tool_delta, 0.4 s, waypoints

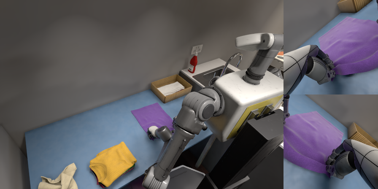R 332 1063 840, -2 100 3, -49 -3 87, 0, tips 18 45 132, 25 60 135, 6 60 134, -12 57 131. L 147 1064 743, -1 100 4, 49 4 -87, 0, tips 18 -47 131, 24 -63 135, 6 -62 134, -11 -60 132. Base. Camera 1081, 4 66 75, 100 -5 0

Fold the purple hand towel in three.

R499503490502500500500t502520491i498486494m500493497r500499500 L499497491498500500499t501482492i499513495m499506498r500500500 B500500500
